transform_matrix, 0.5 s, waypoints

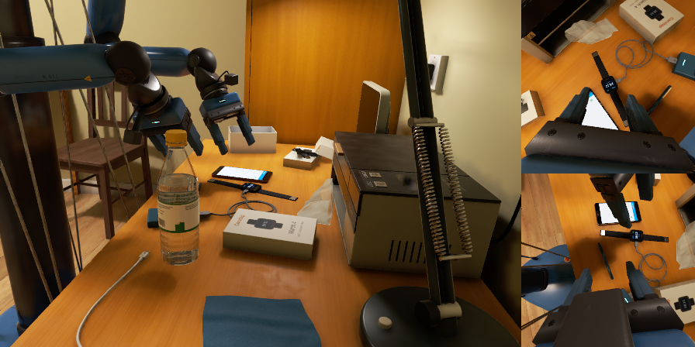R 342 10 119, 13 56 -82, 97 9 22, 64. L 412 150 105, 53 -21 -82, -63 -75 -21, 65. Base. Camera 745 -676 351, -29 90 -34, 95 32 4
right matrix: -0.198 0.972 0.129 0.342 0.823 0.093 0.560 0.010 0.532 0.217 -0.818 0.119; gripper: 0.064
left matrix: 0.567 -0.629 0.532 0.412 -0.629 -0.747 -0.213 0.150 0.532 -0.214 -0.819 0.105; gripper: 0.065
base: 0.000 0.000 0.000

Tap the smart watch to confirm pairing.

right matrix: -0.203 0.971 0.125 0.344 0.822 0.099 0.561 0.011 0.533 0.217 -0.818 0.118; gripper: 0.094
left matrix: 0.567 -0.629 0.531 0.408 -0.629 -0.747 -0.214 0.151 0.532 -0.213 -0.820 0.110; gripper: 0.094
base: 0.000 0.000 -0.001
